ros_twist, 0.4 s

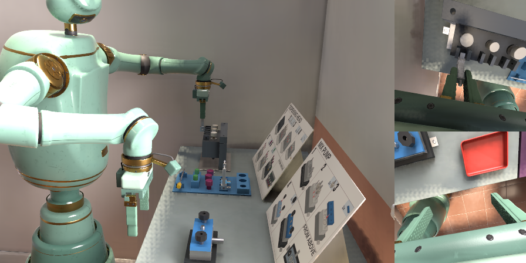R 367 -436 955, 0 0 -100, 0 -100 0, 110. L 448 459 974, 0 1 -100, 0 -100 -1, 13. Base. Camera 562 -1246 1404, -8 96 -28, 100 9 2

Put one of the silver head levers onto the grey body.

right_twist: {linear: {x: 0.000, y: 0.000, z: 0.000}, angular: {x: 0.00, y: 0.00, z: 0.00}}
right_gripper: {position: 0.110}
left_twist: {linear: {x: 0.016, y: 0.000, z: 0.002}, angular: {x: 0.00, y: 0.00, z: 0.00}}
left_gripper: {position: 0.000}
cmd_vel: {linear: {x: 0.000, y: 0.000}, angular: {z: 0.000}}
